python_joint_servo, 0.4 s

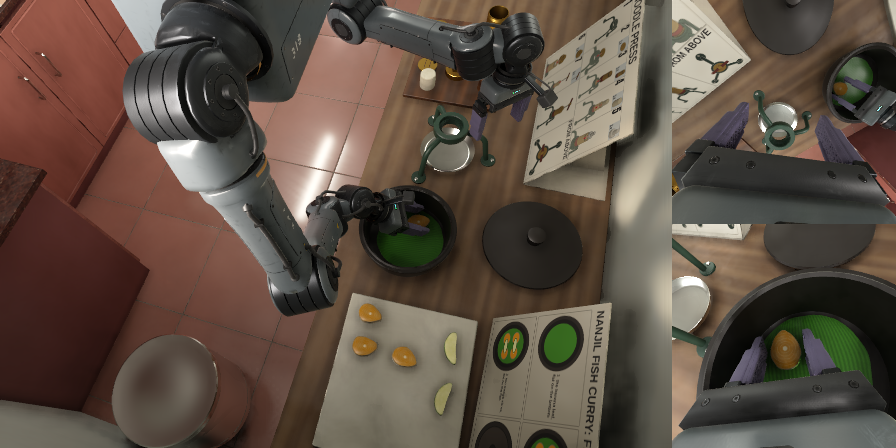R joints 20 18 -115 76 47 -40 -125, 268 -4 36, 65 29 -71, 40 -91 0, 52. L joints -1 6 -22 109 40 -107 118, 390 157 242, 0 -12 -99, -72 -69 8, 94. Torso joints 678. Base. Camera 337 -529 1120, -22 39 -90, 95 28 -11
right.servo_j([0.350, 0.317, -2.008, 1.320, 0.826, -0.700, -2.175])
right.gripper.move(0.052)
left.servo_j([-0.026, 0.099, -0.384, 1.911, 0.691, -1.872, 2.061])
left.gripper.move(0.094)
torso.move(0.678)
base.move(0.000, 0.000, 0.000)

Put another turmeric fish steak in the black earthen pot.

right.servo_j([0.414, 0.412, -2.040, 1.598, 0.961, -0.826, -2.333])
left.servo_j([-0.026, 0.099, -0.385, 1.912, 0.691, -1.873, 2.062])
